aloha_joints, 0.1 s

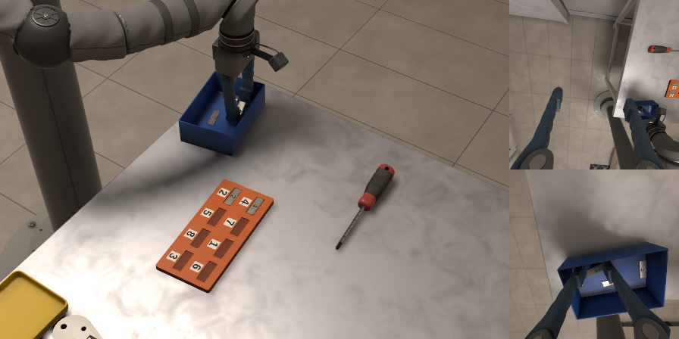R joints 73 -15 -94 66 106 -101 90, 443 206 821, 0 0 -100, 41 -91 0, 35. L joints 127 -4 123 79 21 88 110, 540 501 1102, 0 0 -100, 21 -98 0, 124. Camera 1371 -518 1886, -53 44 -73, 65 76 -2
[2.214, -0.074, 2.149, 1.378, 0.359, 1.534, 1.913, 1.00, 1.278, -0.260, -1.642, 1.157, 1.856, -1.765, 1.569, 0.29]

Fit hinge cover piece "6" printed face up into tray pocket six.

[2.214, -0.074, 2.149, 1.378, 0.359, 1.534, 1.913, 1.00, 1.274, -0.256, -1.643, 1.157, 1.851, -1.760, 1.563, 0.29]
